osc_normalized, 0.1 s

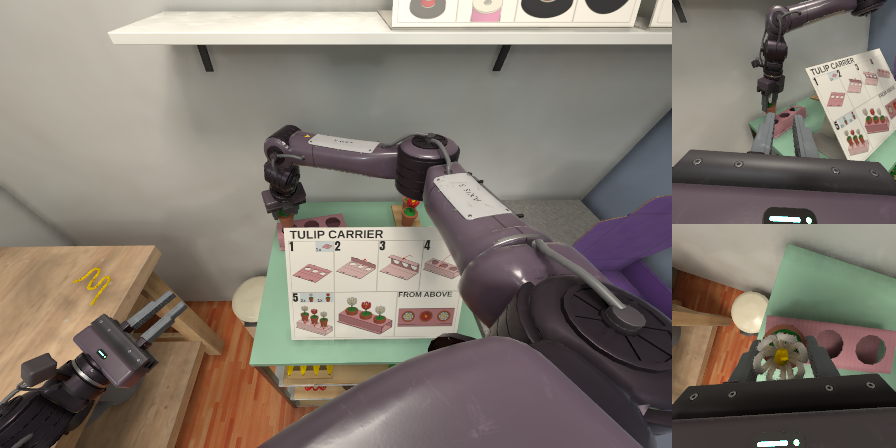R 671 -195 995, 34 -4 -94, -13 -99 0, 53. L 449 107 1108, 41 -91 -1, -89 -40 -24, 22. Base. Head -32 47. Camera 124 -41 1544, 57 -35 -74, -52 -85 0

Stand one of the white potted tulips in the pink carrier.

[-0.001, -0.001, -0.065, 0.000, 0.000, 0.000, 0.19, 0.000, 0.000, 0.000, 0.000, 0.000, 0.000, 0.61, 0.000, 0.000, 0.000, 0.000, 0.000]
